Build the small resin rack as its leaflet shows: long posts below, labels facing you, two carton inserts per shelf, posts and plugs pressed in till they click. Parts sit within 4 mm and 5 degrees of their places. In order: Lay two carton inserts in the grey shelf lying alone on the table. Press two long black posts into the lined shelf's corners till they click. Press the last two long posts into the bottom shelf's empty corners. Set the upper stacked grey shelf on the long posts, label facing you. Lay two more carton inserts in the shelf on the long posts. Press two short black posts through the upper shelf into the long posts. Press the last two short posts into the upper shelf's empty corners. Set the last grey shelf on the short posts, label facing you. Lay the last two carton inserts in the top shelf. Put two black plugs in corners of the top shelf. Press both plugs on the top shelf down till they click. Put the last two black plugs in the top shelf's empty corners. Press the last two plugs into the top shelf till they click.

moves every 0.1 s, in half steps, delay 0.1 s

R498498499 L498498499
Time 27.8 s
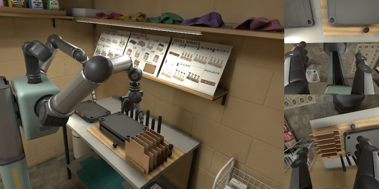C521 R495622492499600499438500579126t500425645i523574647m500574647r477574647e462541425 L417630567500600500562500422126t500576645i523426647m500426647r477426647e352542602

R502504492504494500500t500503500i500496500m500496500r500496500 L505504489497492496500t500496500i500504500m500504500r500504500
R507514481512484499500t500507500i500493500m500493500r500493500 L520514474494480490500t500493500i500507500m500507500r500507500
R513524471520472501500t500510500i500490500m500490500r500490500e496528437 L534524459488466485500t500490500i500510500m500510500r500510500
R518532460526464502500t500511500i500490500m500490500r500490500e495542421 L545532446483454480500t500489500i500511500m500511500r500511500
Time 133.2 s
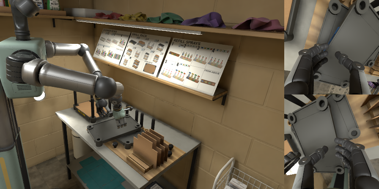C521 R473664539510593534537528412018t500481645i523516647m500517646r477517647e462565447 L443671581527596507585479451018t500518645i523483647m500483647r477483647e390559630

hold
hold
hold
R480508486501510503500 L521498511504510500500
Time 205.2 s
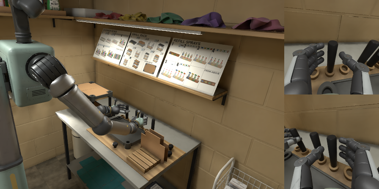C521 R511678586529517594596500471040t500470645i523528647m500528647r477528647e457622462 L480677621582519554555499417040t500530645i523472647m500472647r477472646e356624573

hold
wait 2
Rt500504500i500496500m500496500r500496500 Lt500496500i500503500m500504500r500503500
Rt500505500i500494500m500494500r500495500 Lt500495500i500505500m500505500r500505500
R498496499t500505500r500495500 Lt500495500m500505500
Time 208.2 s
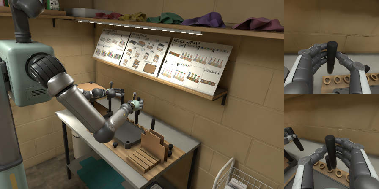C521 R502641583536518591593500463018t500481644i523516647m500516647r477516646e463620443 L468641630576520561563499422018t500518644i523483646m500482647r477483646e338616590

R467416490501508498500e509492491 L457418528500490500500e469476527
R466414487502508501500e505494494 L455416531500490500500e470474525
R463418488502508501500e502498501 L455418531500490500500e472474524
R470426489500508500500 L460426527500490500500e478476522
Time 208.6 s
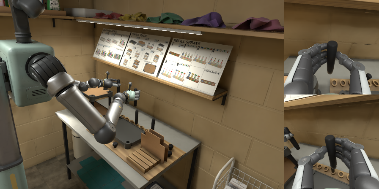C521 R495623581542518589591500458018t500481644i523516647m500516647r477516646e464618439 L459623636572521567568500427018t500518644i523483646m500482647r477483646e330611596

R473436491500506500500 L467438521500492500500e483480516
R483458494 L478460513500494500500e491486509
R493482496 L488482505
hold
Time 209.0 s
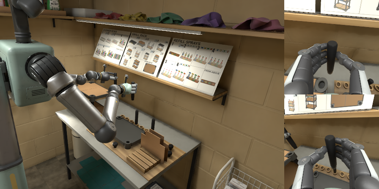C521 R491611579545518587589500454018t500481644i523516647m500516647r477516646e465618440 L452611641568521571572500431018t500518644i523483646m500482647r477483646e325606600

hold
R499498497
L499498497 B501503504
B505511517
B509522535
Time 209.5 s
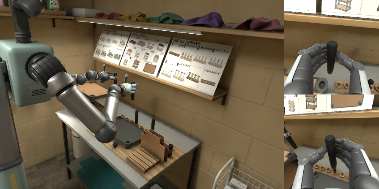C521 R491611580544518588589500455018t500481644i523516647m500516647r477516646e465617441 L452611641567521571572500431018t500518644i523483646m500482647r477483646e324606601

B512531550
B515538559
B515539562
R495498497501502498500 B514536558
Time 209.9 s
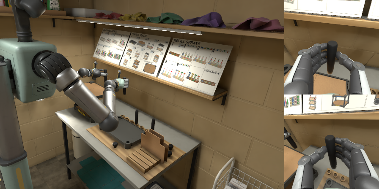C521 R470612611532518593595500468018t500481644i523516647m500516647r477516646e464618469 L423611666557521580582500442018t500518644i523483646m500482647r477483646e302606607

B512531550
B508522534
B504510517
hold
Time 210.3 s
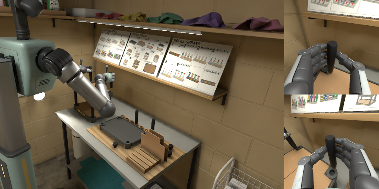C521 R442612640519518597598499481018t500481644i523516647m500516647r477516646e458618498 L387612688545521587589499454018t500518644i523483646m500482647r477483646e278606611

hold
R506498496
hold
Rt500528486i500482493 Lt500473487
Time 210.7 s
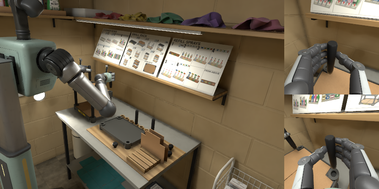C521 R443612639518518597598500482018t500481644i523516647m500516647r477516646e458618499 L388611687544521587589500455018t500518644i523483646m500482647r477483646e277606611

hold
hold
hold
R502508483500502500500 L512504515
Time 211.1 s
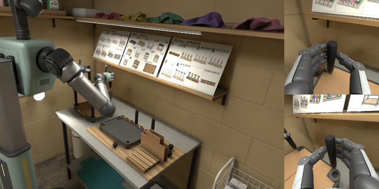C521 R441611641518518597598499482018t500480644i523515647m500516647r477516646e458618500 L386611688544521587589500455018t500518644i523483646m500482647r477483646e277606611

R501518476499504502500 L521510538502498501500
R498518481500504500500 L516508535
R496512489 L506506523500498500500
R495504493500502500500
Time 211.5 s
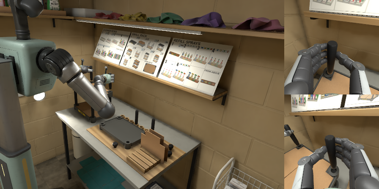C521 R442614637520518596598500480018t500480644i523515647m500516647r477516646e457619497 L390613694543520588590500456018t500518644i523483646m500482647r477483646e282607612

hold
L497496496
hold
hold
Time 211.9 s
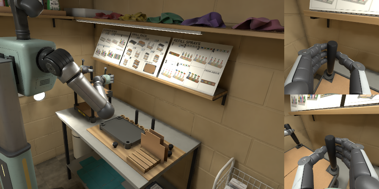C521 R441615637521518596598500479018t500480644i523515647m500516647r477516646e456620496 L390614696543520588590500456018t500518644i523483646m500482647r477483646e282607612

hold
R498498499
hold
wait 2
R501510498501500503500 L497508501499498502500
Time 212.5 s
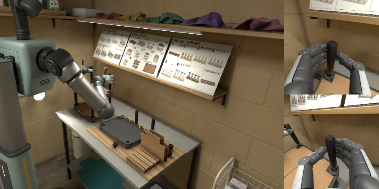C521 R441615637521518596598500479018t500480644i523515647m500516647r477516646e456620497 L390614696543520588590500456018t500518644i523483646m500482647r477483646e282607612

R501522498502500505500 L498520504498498504500
R501524498 L499522502e505500503
R501518498 L500518500t500474488i500517493m500519492
R499516497 L498516499
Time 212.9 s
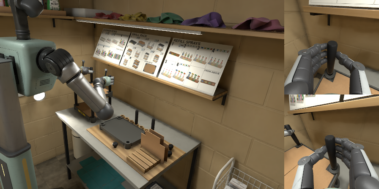C521 R442619637520518596598502479018t500480644i523515647m500516647r477516646e455621496 L390617696541522588590501457018t500518644i523483646m500482647r477483646e283607612

R499516497 L500516496
R499510497
L499502497
hold
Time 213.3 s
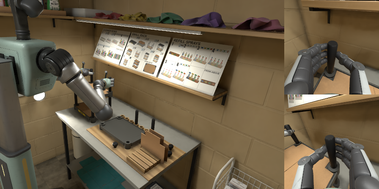C521 R442623637520518596598502479018t500480644i523515647m500516647r477516646e454622495 L390621696542522588590501457018t500519644i523483646m500483646r477483646e283608612

hold
R499510497 L499508497
R499520497e500498500 L499520497
R499526497 L499526497
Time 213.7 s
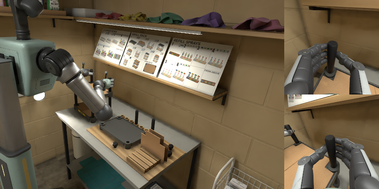C521 R442624637520518596598502479018t500480644i523515647m500516647r477516646e454622495 L390622697541522588590501457018t500519644i523483646m500483646r477483646e283608612

R499526497 L499524497
R499528497 L499524497
hold
L502522501
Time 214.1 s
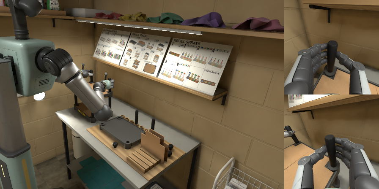C521 R442625636520516597598503479018t500480644i523515647m500516647r477516646e453622495 L389624696542520589590501457018t500519644i523483646m500483646r477483646e284609611

hold
Lt500472485i500515494m500516494r500515494
R498522499 L501520498
R498508499 L501506498
R498494499 L501492498
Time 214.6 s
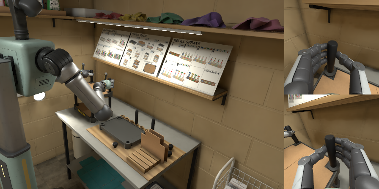C521 R442625637520516597598503479018t500480644i523515647m500516647r477516646e453622495 L389624697542521589590501457018t500518644i523483646m500482646r477483646e285609611

R498492499 L501490498
R497492496
hold
R498492495502500501500
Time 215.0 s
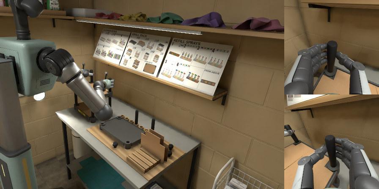C521 R442625637520518596598502479018t500480644i523515647m500516647r477516646e454622495 L390623697541522588590501457018t500518644i523483646m500482647r477483646e284609611

hold
hold
R501504498 L499502497
R501506498 L499506497
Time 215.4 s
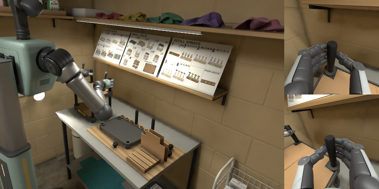C521 R442624637520518596598503479018t500480644i523515647m500516647r477516646e454622495 L390623697541522588590501457018t500518644i523483646m500482647r477483646e284609611

R499504497
hold
R499502497
hold
Rt500523490i500487495m500487496r500488496 Lt500479490i500512496m500513495r500512496
Rt500508498i500496499m500496499r500496499 Lt500492498i500504499m500505499r500504499
Rt500499500i500501500m500501500r500501500 Lt500501500i500499500m500499500r500499500
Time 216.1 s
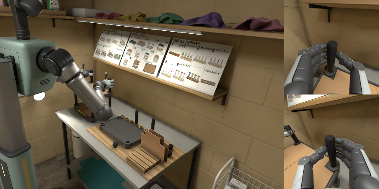C521 R442625637520518596598503479020t500480645i523516647m500517647r477517647e453622495 L390623697541522588590501457020t500519644i523482646m500482647r477482646e284609611

hold
Rt500499500r500501500 Lm500499500r500499500
Ri500501500m500501500 Lt500500499i500500499
Rt500498500i500503500m500503500r500503500 Lt500502500i500498500m500497500r500497500
Rt500493499i500509499m500508499r500508499 Lt500507500i500493500m500492500r500493500
Rt500489499i500511499m500509499r500510499 Lt500511500i500490500m500491499r500491500
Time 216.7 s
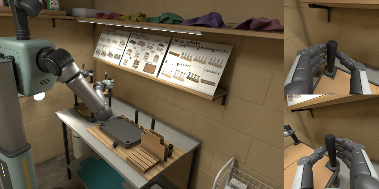C521 R442625637520518596598503479024t500478645i523518647m500519647r477519647e453622495 L390624697541522588590501457024t500521644i523480646m500480647r477480647e284609611

Rt500492500i500508500m500507500r500508500 Lt500508500i500493500m500494499r500493500
Rt500497500
Ri500501500 Lr500499500
R498498495 L498498495
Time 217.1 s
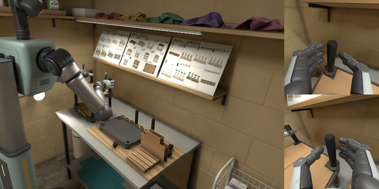C521 R442625637520518596598503479040t500469645i523527647m500527647r477528646e453622495 L390624697541522588590501457040t500529644i523472646m500472646r477472647e284609611

R496496482 L493494483e492494503
R493492465 L486490466
R489488447 L478486451
R489490438e515492456 L473488437
